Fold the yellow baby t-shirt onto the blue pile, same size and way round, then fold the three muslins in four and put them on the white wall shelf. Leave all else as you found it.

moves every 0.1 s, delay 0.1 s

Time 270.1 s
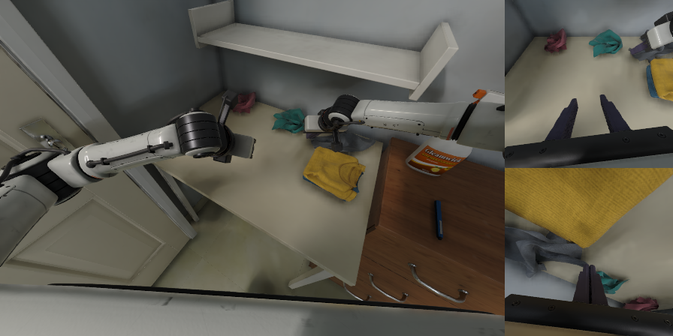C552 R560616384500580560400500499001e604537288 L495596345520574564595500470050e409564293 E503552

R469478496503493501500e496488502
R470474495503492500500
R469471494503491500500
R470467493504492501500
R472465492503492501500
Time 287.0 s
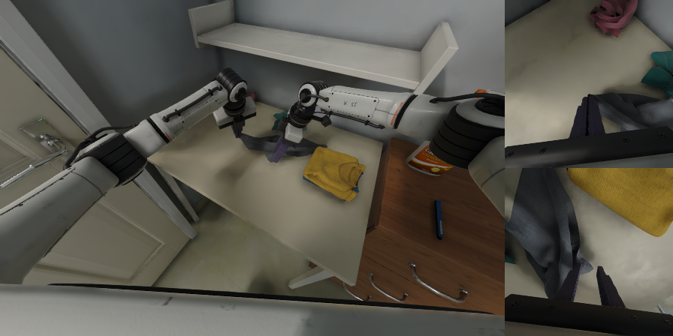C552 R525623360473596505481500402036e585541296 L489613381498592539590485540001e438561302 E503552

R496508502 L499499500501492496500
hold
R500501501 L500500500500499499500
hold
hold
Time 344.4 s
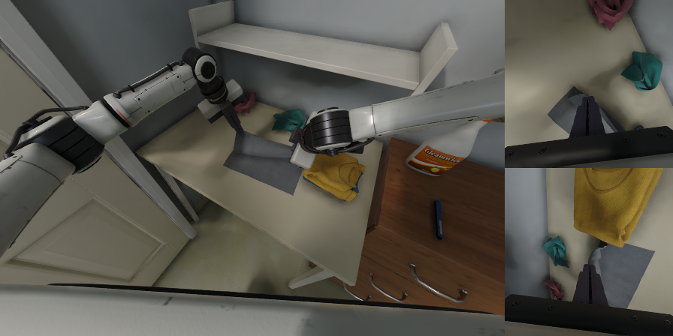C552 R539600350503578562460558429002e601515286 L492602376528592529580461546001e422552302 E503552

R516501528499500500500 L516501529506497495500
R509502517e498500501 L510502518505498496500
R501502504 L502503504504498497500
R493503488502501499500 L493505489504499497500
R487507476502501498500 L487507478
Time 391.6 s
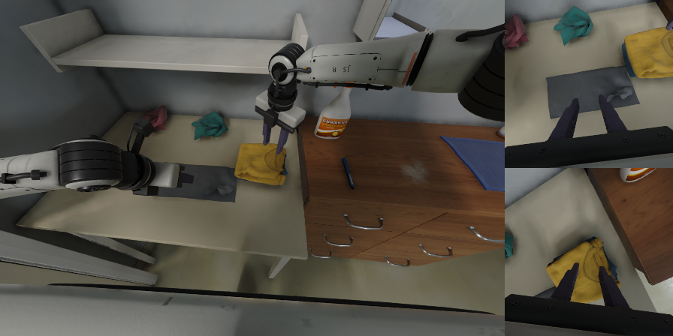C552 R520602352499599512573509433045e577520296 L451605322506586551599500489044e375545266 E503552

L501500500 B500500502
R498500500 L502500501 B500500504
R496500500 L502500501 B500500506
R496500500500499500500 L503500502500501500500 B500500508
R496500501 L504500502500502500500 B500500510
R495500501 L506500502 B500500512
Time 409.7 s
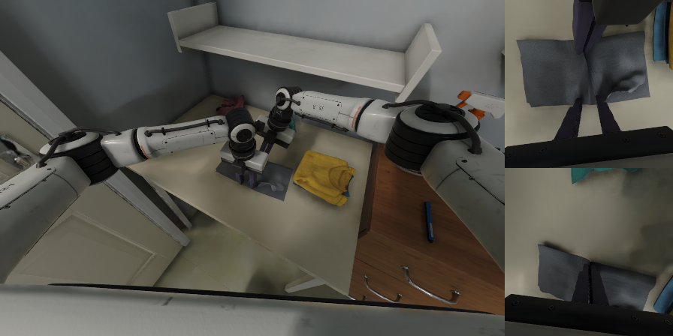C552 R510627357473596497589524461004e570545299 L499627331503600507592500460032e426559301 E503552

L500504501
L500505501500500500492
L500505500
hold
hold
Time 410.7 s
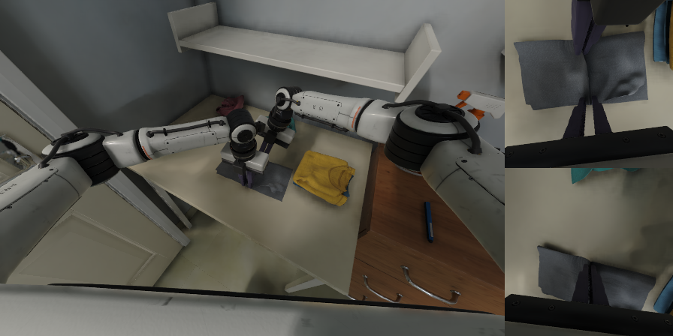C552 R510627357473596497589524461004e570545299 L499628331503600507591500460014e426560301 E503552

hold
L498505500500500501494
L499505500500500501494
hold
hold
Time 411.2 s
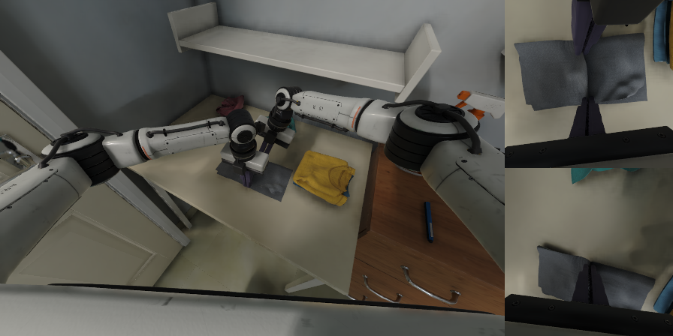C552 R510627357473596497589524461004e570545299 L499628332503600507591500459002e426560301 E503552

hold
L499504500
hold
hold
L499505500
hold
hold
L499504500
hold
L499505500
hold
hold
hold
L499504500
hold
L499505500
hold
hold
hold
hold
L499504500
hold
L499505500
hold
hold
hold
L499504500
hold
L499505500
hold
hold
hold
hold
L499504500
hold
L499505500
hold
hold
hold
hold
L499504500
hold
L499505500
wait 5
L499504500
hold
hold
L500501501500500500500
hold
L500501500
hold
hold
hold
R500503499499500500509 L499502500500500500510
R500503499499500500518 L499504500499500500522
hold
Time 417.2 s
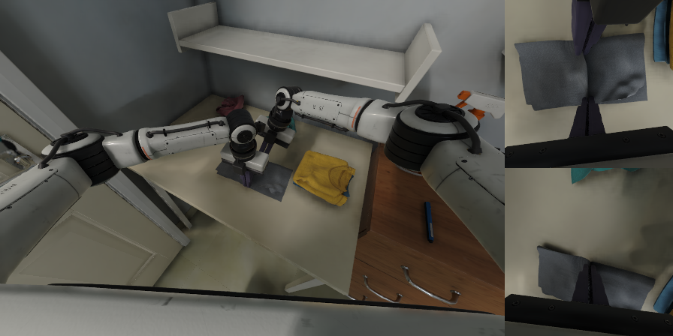C552 R510627357473596497589524461004e569545299 L499628331503600508591500459002e426560301 E503552

R500502500500500500522 L499504499500500501530
hold
R502504499499500500500 L500503500
R502503499 L500503500
hold
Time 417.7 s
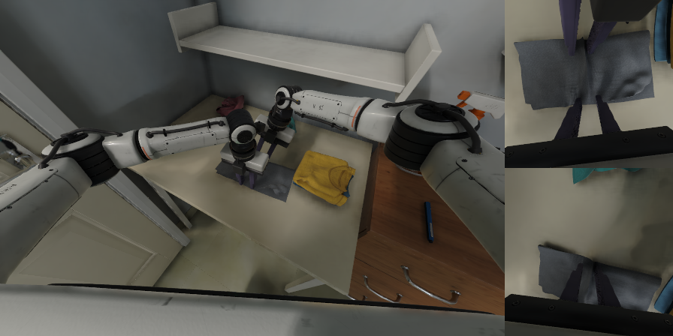C552 R510626357473596497589524461027e569545299 L499628331503600507591500460032e426560301 E503552

R501502500
R501500500500500500503 L500502500
R501499500 L500500500
R501496500500500500507 L500498500500500500503
R500492500 L500494500500500500503
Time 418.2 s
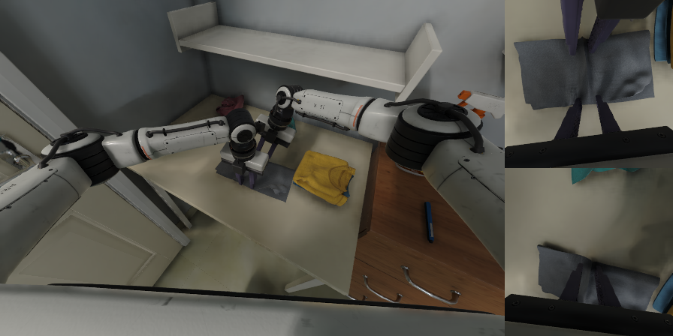C552 R510626357473596497589524461033e570544299 L499628331503600507591500459032e426560301 E503552

R499489500500500500504 L499489500500500500506
R500487500 L497486499501500499500
R500485500501500500503 L496484499502499499510
R500485500502501500500 L495483499503499499500
R500488500502501499500 L495483499
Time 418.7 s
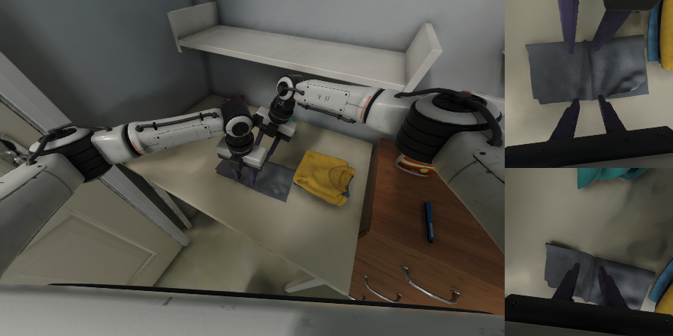C552 R510619357473596498589524461042e572541299 L497621331504599509592500460042e424557301 E503552

R500491500 L495487499502500499500
R500493500 L496491499
L498495499501500500500
hold
hold
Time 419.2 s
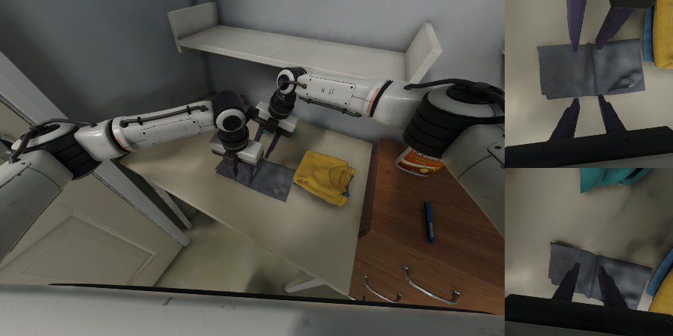C552 R510615357474596499589524461042e573537299 L495615330505599512592500460042e420555301 E503552

hold
L494501504499502500500
L488501509
L485501511498502499500
L483501512497503499500
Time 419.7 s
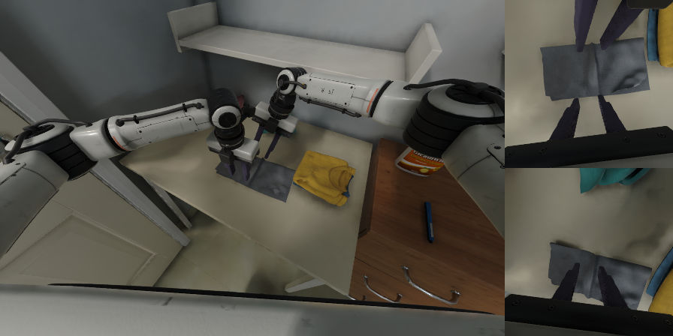C552 R510615357474596499589524461042e573538299 L492615333506599511591500458042e418555300 E503552

L482501514498504499500
L481501516498504500500
L480503517497503500500
L479504517497502500500
L479507518497501500500
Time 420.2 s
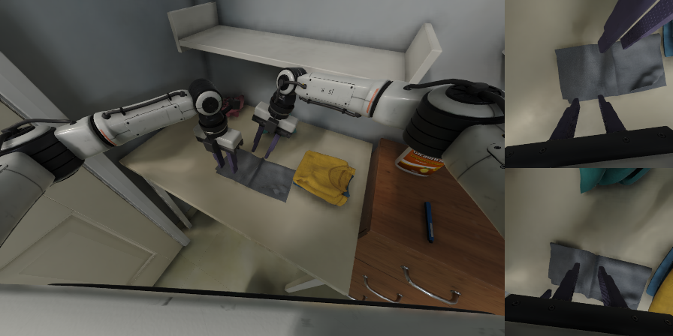C552 R510615357474596499589524461042e573538299 L481616341507600505588496453042e413554298 E503552

L481510517497500501500e499498500
L485512514498500501500
L490512511498500501500
L494514507
L496515504499500501500
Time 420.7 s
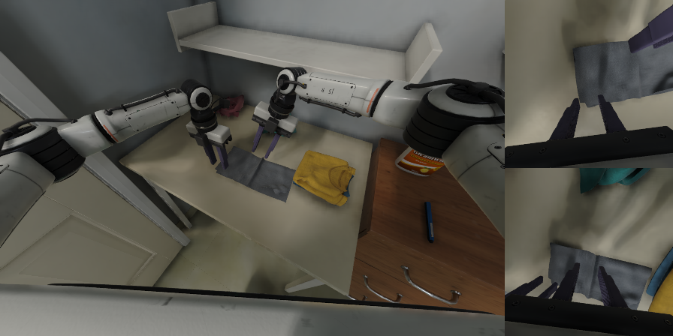C552 R510615357474596499589524461042e573537299 L473622349506600499588494452042e413554298 E503552

L498509502
hold
L500500500
hold
hold
L500502501
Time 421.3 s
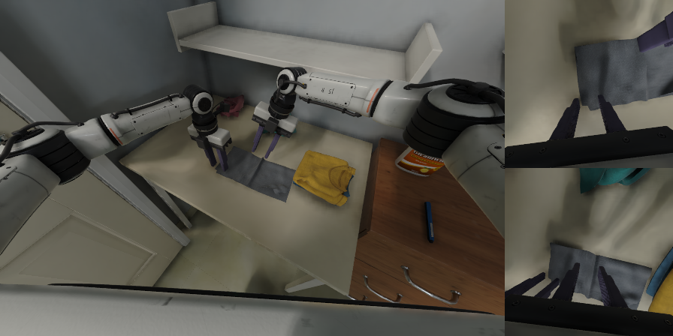C552 R510615357474596499589524461042e573537299 L472625350505600499588495452042e414555298 E503552

L500503501
L500503500
L500502500
hold
hold
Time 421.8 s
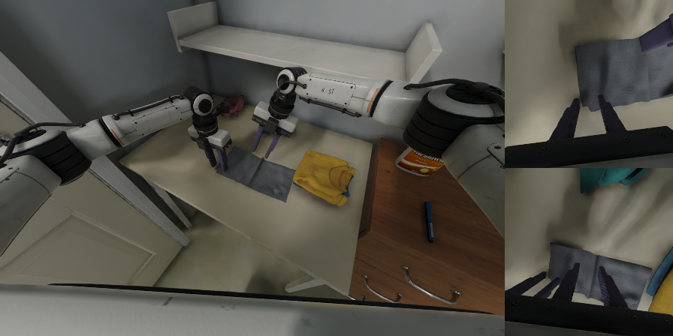C552 R510615357474596499589524461042e573537299 L472627350505600499588495452042e415556298 E503552

hold
L500502500
L500503500
L500503500
L501503500500500500496
L501503500
L500504500
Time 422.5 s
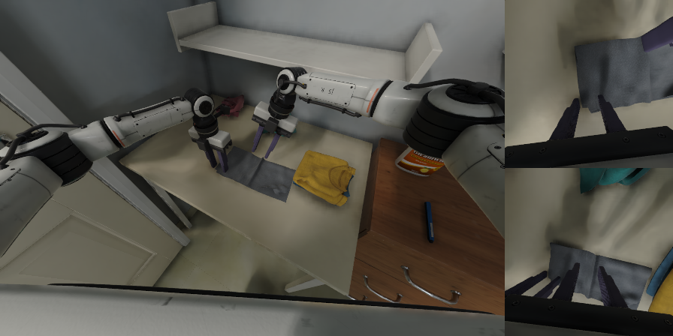C552 R510615357474596499589524461042e573537299 L472628350505600499588495452042e415557298 E503552

hold
L501504499500500500495
hold
L502504499499501499493
hold
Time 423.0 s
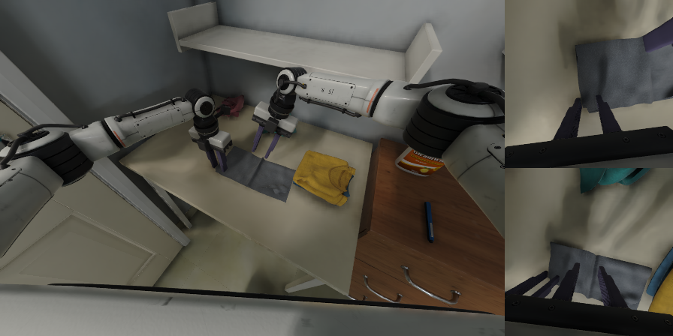C552 R510615357474596499589524461042e573538299 L472628350505600500588496452033e415557298 E503552

L501503499500500499497
hold
L501503499500500500494
hold
L500504499499500500497
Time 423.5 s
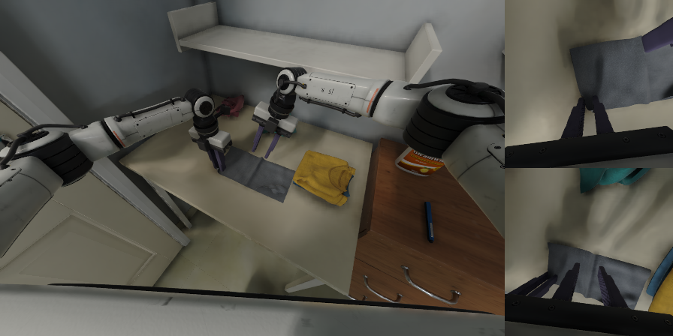C552 R510615357474596499589524461042e573538299 L472628350505600499588495452018e415557298 E503552

hold
L500504499500500500495
hold
L499504500500500500494
L499504500500500500494
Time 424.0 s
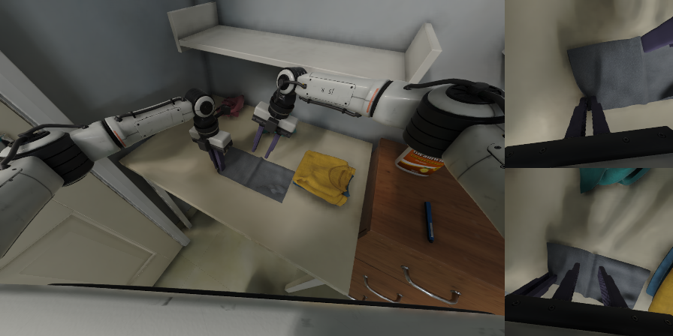C552 R510615357474596499589524461042e573538299 L473628350506600499588495452011e415557299 E503552

L499504500
hold
hold
L499503500500500500490
hold
hold
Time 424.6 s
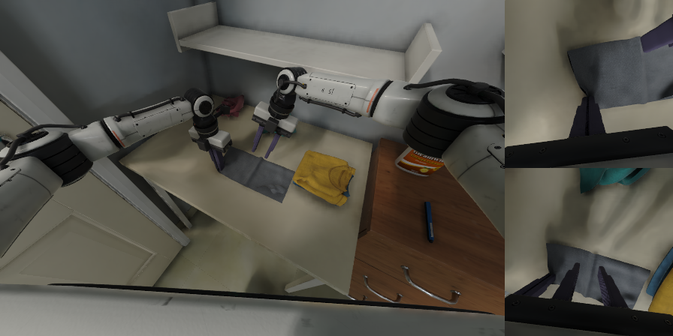C552 R510615357474596499589524461042e573538299 L473628350506600499588494452002e415557298 E503552

hold
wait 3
L500501500503500501500
L499501500506500501500
L499501499508499500500
L499500499510499500500
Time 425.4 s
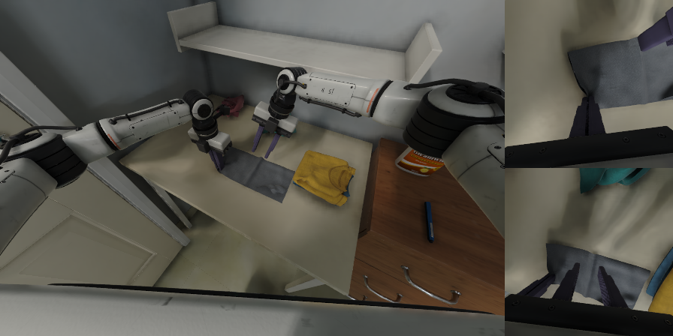C552 R510615357474596499589524461042e573537299 L473627350506600504588497452002e413557297 E503552

L499499500511500500500
L499500500512500498500
L500500500512501497500
L500499500512501498500
L500499500511501498500
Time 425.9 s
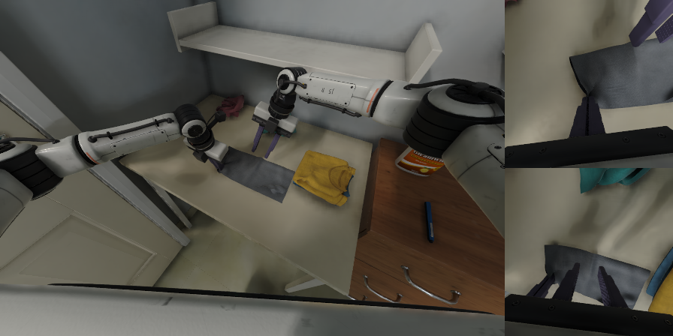C552 R510615357474596499589524461042e573537299 L473626350509596528587506452002e404558292 E503552

L500499500510501498500
L499499500509500498500
L500500500508500499500
L500500500
L500500500501500500500
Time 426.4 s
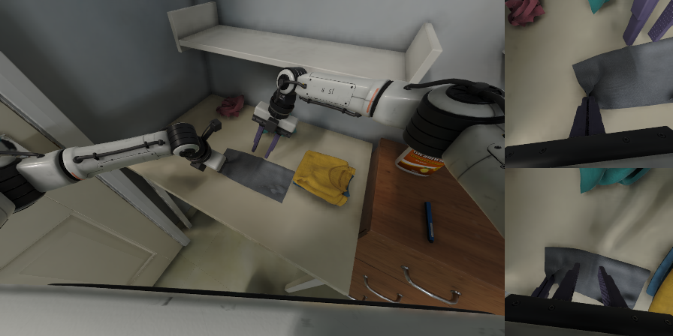C552 R510615357474596499589524461042e573537299 L473626350512589544587511453002e397560287 E503552

hold
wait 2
R502500500 L501500500 B500500501
B500500503
R502500500 L502500501500501500500 B500500504
R502500500500501500500 L503500501 B500500506
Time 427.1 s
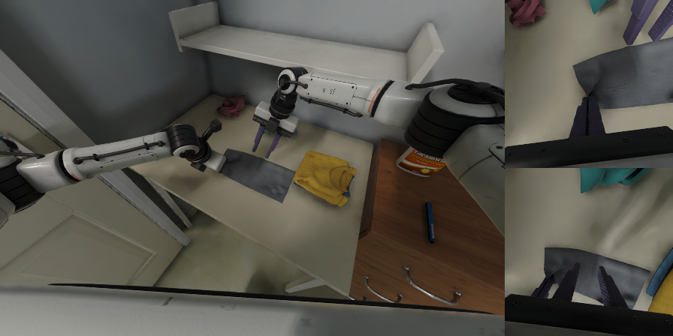C552 R511615357474596499589524461042e574537299 L473626350512589544587511453002e397560287 E503552

R505500500 L505500501500501500500 B500500508
R506500499500501500500 L506500501 B500500510
R507500499500502500500 L507500501500501500500 B500500511
R510500500500502500500 L508500502500502500500 B500500512
R511500499500502500500 L510500502500503500500 B500500514
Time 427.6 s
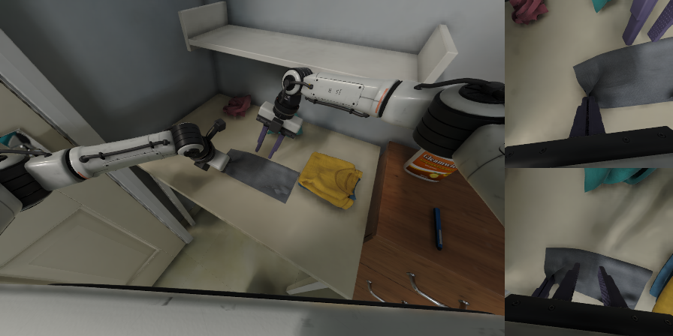C552 R514615357474596500588524458042e577537298 L476626351513589543586511451002e400561289 E503552

R512500499500502500500 L512500502500503500500 B500500516
R513500498499503500500 L513500502501502500500e509498507 B500500517
R516500498499503500500 L515501503501503500500 B500500518
R517500497500503500500 L516500503500504500500 B500500519
R518500498500504500500 L517500502500503500500 B500500520
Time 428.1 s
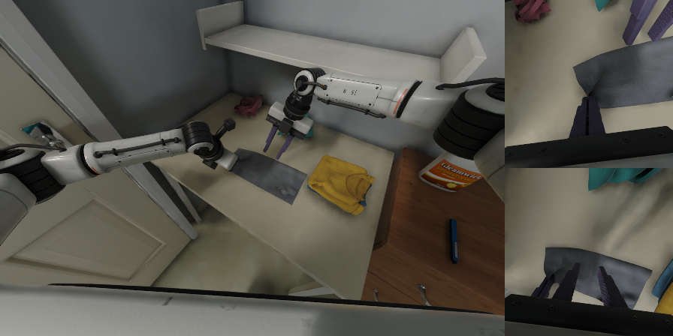C552 R522614356474596501585524454042e584536296 L484626352516589543583511446002e404561292 E503552

R518500497500504500500 L518500502500503500500 B500500521
R519500496500504500500 L519500501500504500500 B500500522
R521500496500504500500 L520500502500504500500 B500500522
R522500496500504500500 L521500502500505500500 B500500522
R522500495500504500500 L522500501500505500500 B500500523
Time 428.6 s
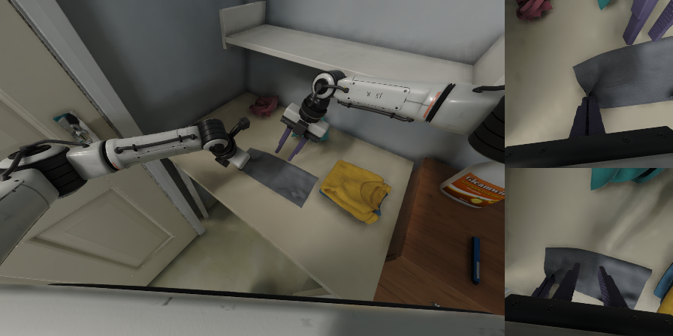C552 R533614354474596504581524447042e595535292 L494626353519589541579511440002e412562296 E503552

R521500495500504500500 L522500500500504500500 B500500524
R521500494499504500500 L521500500501504500500 B500500524
R522501493499505500500 L522500500501505500500 B500500523
R523501493500505500500 L523500500500505500500 B500500523
R523500493500505500500e517495488 L523500499500504500500e517497506 B500500523
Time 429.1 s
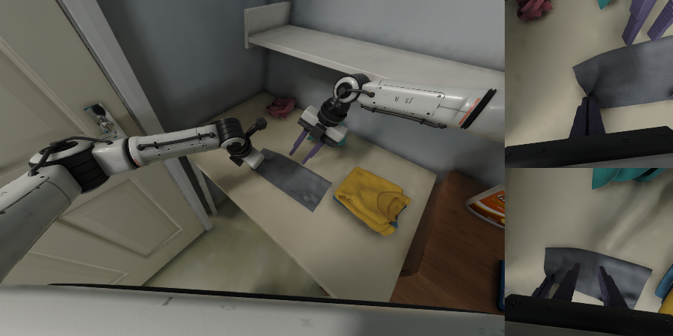C552 R545615351474596506576524440042e605535286 L507626353523589540573511433002e421562299 E503552

R522500493500504500500 L523500499500504500500 B500500523
R521500492500504500500 L522500498500505500500 B500500522
R521500492499505500500 L522500498500505500500 B500500521
R521500492499504500500 L521500498500504500500 B500500521
R520500491500504500500 L521500497500504500500 B500500520
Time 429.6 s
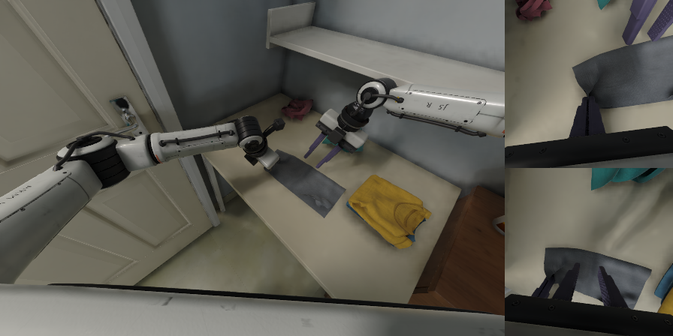C552 R557614346475596508571524433042e614533279 L519626352526589537567511426002e431562301 E503552

R518500491500504500500 L520500497501504500500 B500500518
R518500492500504500500 L519500497501504500500 B500500517
R517500492500504500500 L517501497500504500500 B500500516
R516500492500503500500 L516500497500503499500 B500500515
R514500493499503500500 L515500497500503499500 B500500513
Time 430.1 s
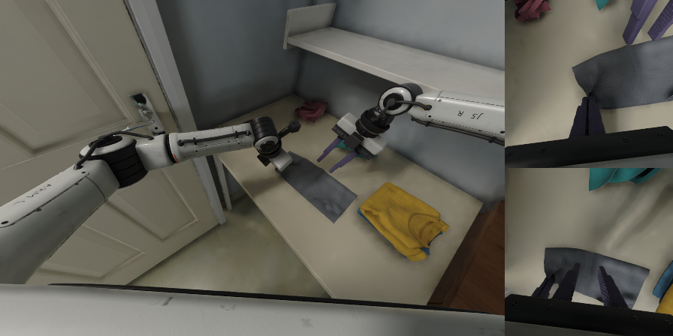C552 R567614342475596510566525429042e621533272 L529626350528589536561511422002e439562302 E503552

R513500493499503500500 L514500497500503500500 B500500512
R512500493500503500500 L513500497500503500500 B500500510
R510500494 L512500497500502500500 B500500508
R509500495500502500500 L510500497500502500500 B500500507
R508500496 L508500498500502500500 B500500506
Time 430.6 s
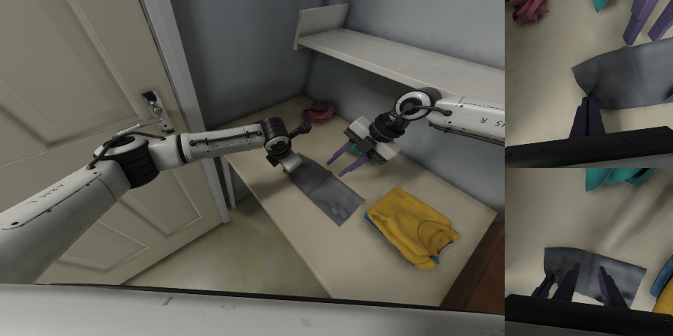C552 R574614338475596511562525425042e626533266 L537626348531589534557511419002e445562302 E503552

R506500497500501499500 L506500499
R505500497500501499500 L505500498500501500500 B500500501
R504501497500501500500 L505500498
hold
R501500499 L502501500
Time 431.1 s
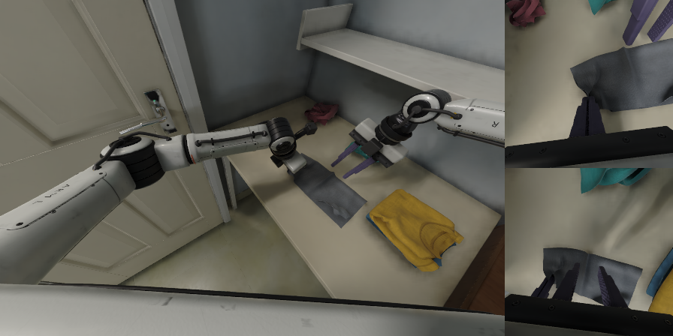C552 R577615336476596512560524424042e628533264 L540626348532589533555511417002e447562301 E503552

L501501500500501500500
L500500500e499496501
hold
hold
hold
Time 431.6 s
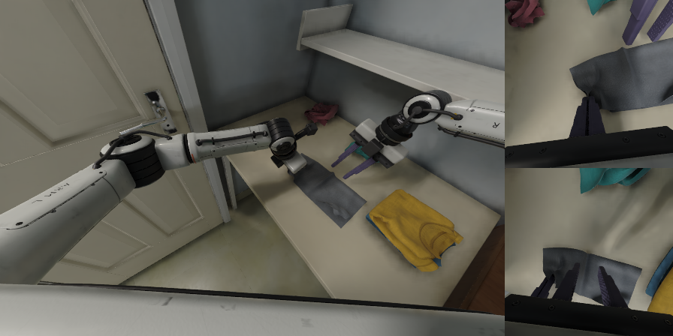C552 R577615336476596512560524424042e628533263 L540626348532589532555511417002e448562302 E503552

hold
R496499506499502499500 L500500500
R492498513498504498500
R489498516497506498500
R488499517497506498500
R488499518497507498500
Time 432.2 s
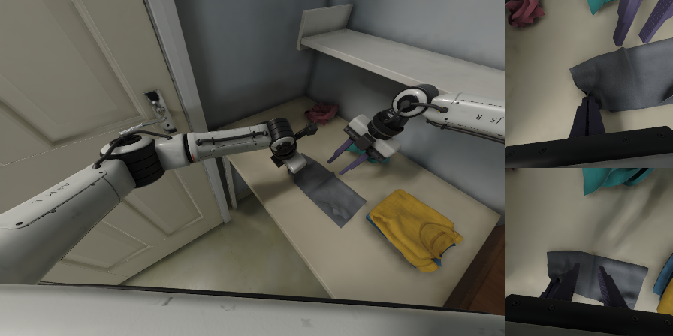C552 R575614340479597511557521421042e624533269 L540626347532589532555511417002e448562302 E503552

R486499520497508497500
R484500522497508497500
R483500522496508497500
R482502523496509497500
R480504523496509496500
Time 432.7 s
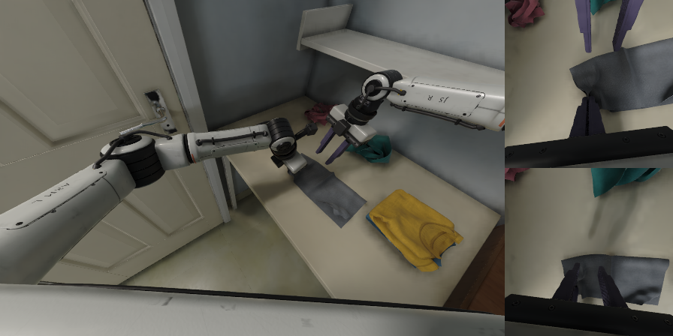C552 R566614352485599506545512411042e610532283 L540626347532589533555511417002e448562302 E503552

R480506521496508496500
R482507518496508496500
R485508513497507496500
R489510508498506496500
R493513506499505496500
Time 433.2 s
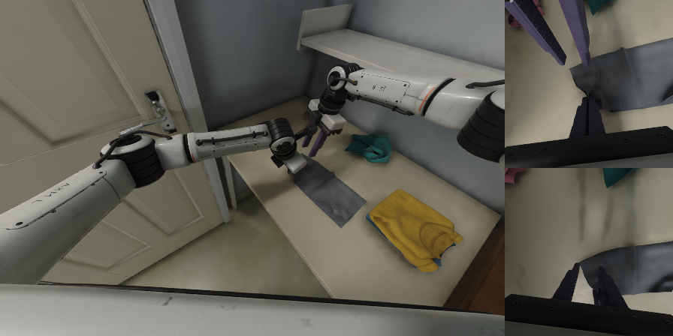C552 R556617362492600499531501405042e589536295 L541626347532589532555511417002e448562302 E503552

R495515504499503497500
R497510502500502498500
hold
hold
hold
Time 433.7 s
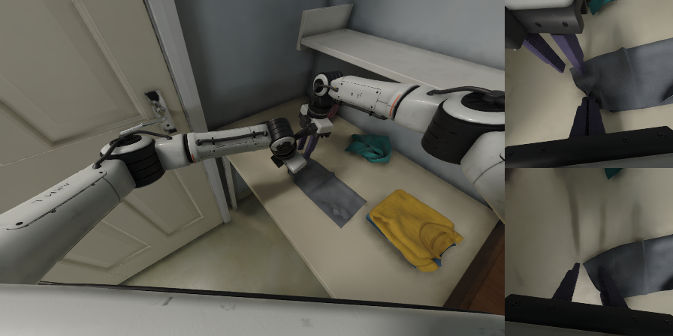C552 R553623364497600497525498403042e581539297 L541626347532589532555511417002e448562302 E503552

R501503501500499500493
R502506502
R501507501
R501506500
R501504500
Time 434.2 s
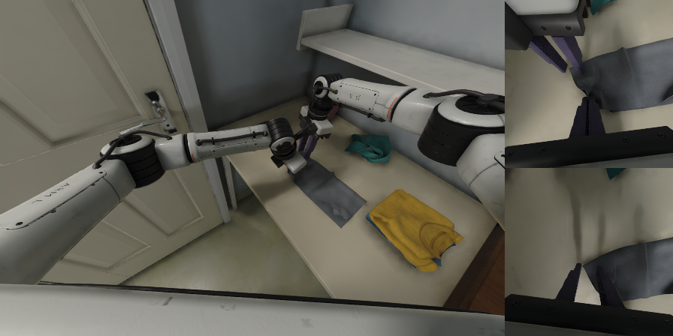C552 R554625364497600497526498403035e580541297 L540626347532589532555511417002e448562302 E503552

R500503500
R500503500
hold
hold
hold
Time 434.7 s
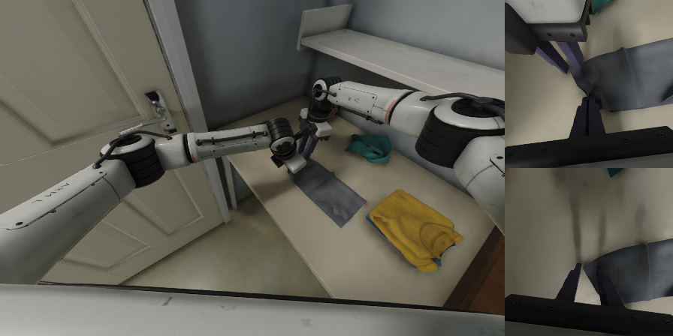C552 R554626364497600497526498403035e580542297 L540626348532589532555511417002e448562302 E503552

R500501500
R500502500
R499503500
R499504500
R500504500500500500495
R500503500
